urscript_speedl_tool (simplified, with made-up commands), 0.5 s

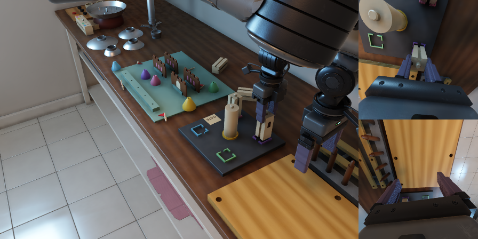R 287 528 532, 0 100 0, -80 0 -60, 94. L 248 633 821, 1 100 -1, 85 0 52, 35. Base. Camera 748, -2 61 79, 100 4 0

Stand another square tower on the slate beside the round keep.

right: speedl(in_tool([0.000, 0.000, 0.000, 0.00, 0.00, 0.00]), a=5)
right: rq_move(0)
left: speedl(in_tool([0.005, 0.000, 0.029, 0.00, 0.00, 0.00]), a=5)
left: rq_move(175)
set_base([0.000, 0.000, 0.000])
